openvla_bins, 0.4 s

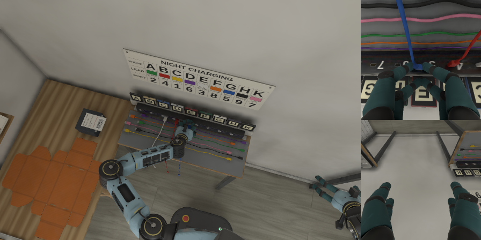R 556 244 970, 16 -24 96, -96 -26 9, 112, tips 19 -66 131, 19 66 131, -19 66 131, -19 -66 131. L 44 23 1382, 26 -47 84, -94 -31 12, 11, tips 19 9 129, 19 -18 132, -19 -4 130, -19 7 130. Base. Camera 2227, 0 -33 -94

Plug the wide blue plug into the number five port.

128 128 128 128 128 128 255 128 128 128 128 128 128 128 128 128 128 128 128 122 131 133 158 142 124 0 128 128 128 128 128 128 128 128 128 128 128 128 128 128 128
